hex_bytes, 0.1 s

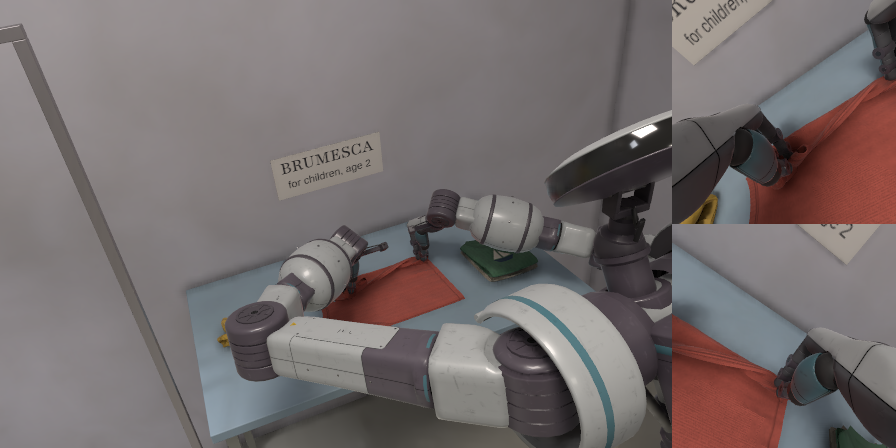R 134 996 1366, 0 100 0, -32 0 95, 0, tips 21 51 154, 31 62 155, 6 63 154. L -96 993 1244, -1 100 -1, 34 0 -94, 0, tips 22 -49 153, 33 -65 155, 6 -60 153. Base. Camera 1030, -7 53 85, 99 13 0

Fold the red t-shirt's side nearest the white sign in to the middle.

800800800800800800FFF800800800800800800800800800800800800800800800FFF800800800800800800800800800800800800
